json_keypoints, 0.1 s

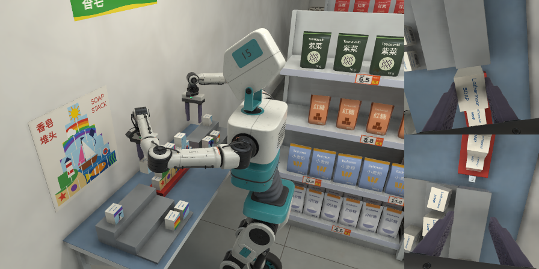R 505 -298 219, 0 0 -100, 100 -2 0, 66. L 510 215 217, 0 0 -100, 100 -2 0, 46. Base. Camera -263 1269 1059, 37 -80 -48, -91 -41 -2
{"right": {"points": [504.8, -297.9, 338.8, 462.1, -296.9, 218.7, 547.7, -298.5, 218.8]}, "left": {"points": [510.2, 214.8, 337.4, 543.1, 214.4, 217.4, 477.5, 215.7, 217.4]}, "base": [0.0, 0.0, 0.000]}

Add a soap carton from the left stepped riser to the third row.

{"right": {"points": [505.4, -347.9, 330.8, 462.6, -347.4, 210.8, 548.2, -349.1, 210.8]}, "left": {"points": [508.9, 180.0, 351.4, 538.8, 179.2, 231.4, 479.3, 180.5, 231.3]}}
